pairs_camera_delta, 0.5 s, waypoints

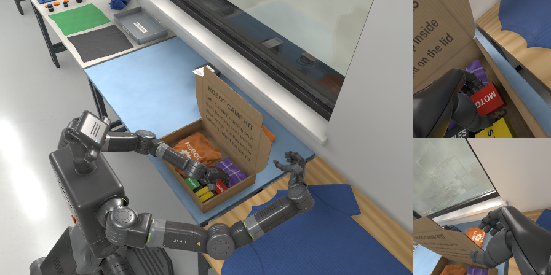R 287 80 1340, -54 -34 77, 82 -41 39, 45, tips 15 17 124, 21 77 125, 4 77 125, -12 78 122, -28 79 109. L 58 229 1637, 7 68 73, -84 43 -32, 51, tips 15 -13 125, 21 -80 125, 4 -79 125, -13 -79 122, -27 -77 109. Base. Camera 1385, 1 -68 -74

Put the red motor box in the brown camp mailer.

R: position x=+0 y=+0 z=+0 grip=-1 thumb thumb_x=+0 thumb_y=+0 thumb_z=+0 index index_x=+0 index_y=-1 index_z=+0 middle middle_x=+0 middle_y=+0 middle_z=+0 ring ring_x=+0 ring_y=+0 ring_z=+0 little little_x=+0 little_y=+1 little_z=+0 | L: position x=+1 y=-2 z=-2 rotation rx=-2.7 ry=-2.8 rz=+2.6 grip=+4 thumb thumb_x=+0 thumb_y=+2 thumb_z=+0 index index_x=+0 index_y=-1 index_z=+0 middle middle_x=+0 middle_y=-1 middle_z=+0 ring ring_x=+0 ring_y=-2 ring_z=+0 little little_x=+0 little_y=-2 little_z=+0 | base forward=+0 left=+0 turn_left=+0.0
